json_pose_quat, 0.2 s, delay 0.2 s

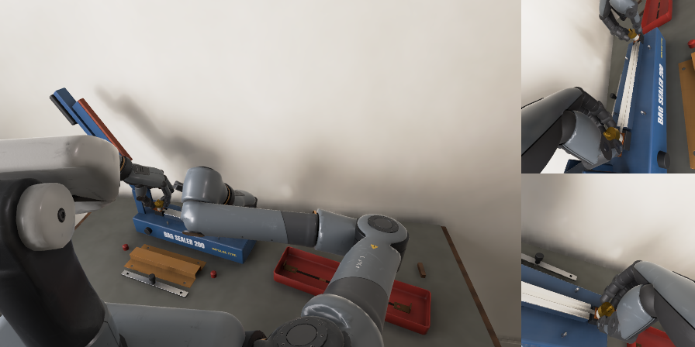R 528 -55 108, 4 -2 -100, 84 -55 4, 18, tips 14 30 123, 25 64 125, 6 65 125, -13 41 58. L 599 188 109, 20 5 -98, -43 90 -4, 17, tips 21 -31 123, 25 -67 126, 6 -63 125, -13 -40 58. Camera -93 -185 673, 83 9 -55, 10 -99 -2
{"right": {"position": [0.528, -0.055, 0.108], "rotation": [0.018, 0.879, 0.476, 0.013], "gripper": 0.018, "thumb": [0.014, 0.030, 0.123], "index": [0.025, 0.064, 0.125], "middle": [0.006, 0.065, 0.125], "ring": [-0.013, 0.041, 0.058]}, "left": {"position": [0.599, 0.188, 0.109], "rotation": [0.102, -0.222, 0.970, 0.001], "gripper": 0.017, "thumb": [0.021, -0.031, 0.123], "index": [0.025, -0.067, 0.126], "middle": [0.006, -0.063, 0.125], "ring": [-0.013, -0.040, 0.058]}}

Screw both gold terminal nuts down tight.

{"right": {"position": [0.527, -0.057, 0.108], "rotation": [0.017, 0.879, 0.476, 0.011], "gripper": 0.027, "thumb": [0.015, 0.024, 0.123], "index": [0.025, 0.070, 0.125], "middle": [0.006, 0.070, 0.125], "ring": [-0.013, 0.040, 0.061]}, "left": {"position": [0.598, 0.186, 0.109], "rotation": [0.101, -0.220, 0.970, 0.003], "gripper": 0.026, "thumb": [0.018, -0.025, 0.123], "index": [0.025, -0.070, 0.125], "middle": [0.006, -0.069, 0.124], "ring": [-0.013, -0.040, 0.061]}}
